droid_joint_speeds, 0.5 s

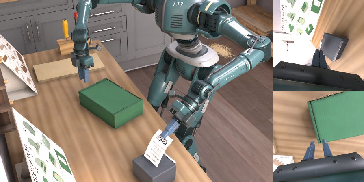R joints 99 18 -110 69 -76 77 48, 564 -102 936, 2 0 -100, 0 100 0, 26. L joints 95 72 -109 84 84 -23 -79, 621 464 975, 81 -9 -59, -58 6 -81, 0. Torso joints 386. Base. Camera 1399 1190 1877, -55 -62 -56, -73 68 -2

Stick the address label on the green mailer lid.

[0.00, 0.00, 0.00, 0.00, 0.00, 0.00, 0.00, 0.77, 0.11, -0.03, -0.06, -0.03, 0.07, -0.04, -0.03, 1.00, -0.001, 0.000, 0.000, 0.000]
